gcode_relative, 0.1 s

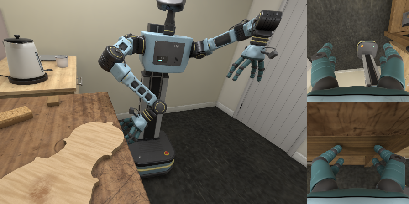R 479 -310 794, 12 -78 -62, -99 -15 0, 72, tips 19 -44 131, 19 44 131, -19 44 131, -19 -45 131. L 522 215 1110, 0 0 -100, 0 -100 0, 112, tips 19 66 131, 19 -66 131, -19 -66 131, -19 66 131. Camera 1037 -364 1279, -84 28 -47, 26 96 11

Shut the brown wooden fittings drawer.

T1 G91 G1 X-3.9 Y12.0 Z2.1 A0.0 B0.0 C0.0 S105.5
T1 M100 (thumb) 0.0 -3.2 -0.3
T1 M100 (index) 0.0 3.5 -0.5
T1 M100 (ring) 0.0 -1.0 0.0
T2 G91 G1 X0.1 Y-1.2 Z0.2
